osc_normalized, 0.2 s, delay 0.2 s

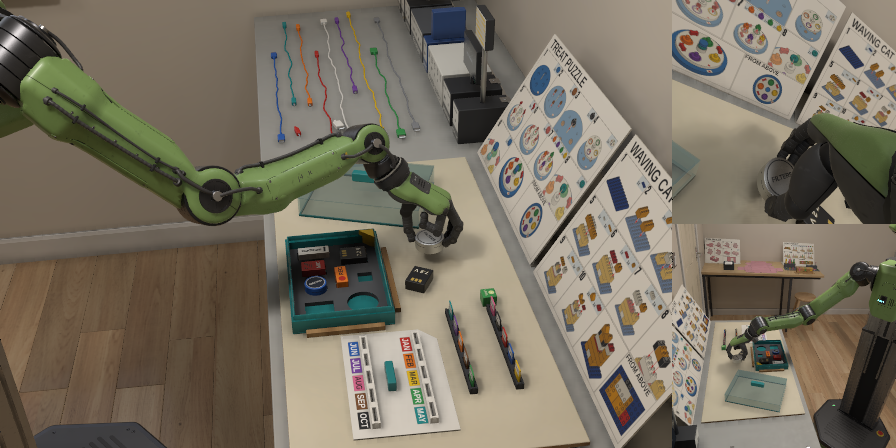R 592 -507 876, 3 -1 -100, 54 -84 3, 46, tips 15 15 124, 24 76 126, 6 76 125, -10 42 57. Base. Camera -433 -1347 1789, 57 60 -55, 70 -71 -5

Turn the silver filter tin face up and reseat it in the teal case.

[-0.219, -0.019, 0.060, -0.013, -0.008, -0.202, 0.36, 0.000, 0.000, 0.000, 0.000, 0.000, 0.000, 0.000, 0.000, 0.000, 0.000, 0.000, 0.000, 0.000, 0.000, 0.000]
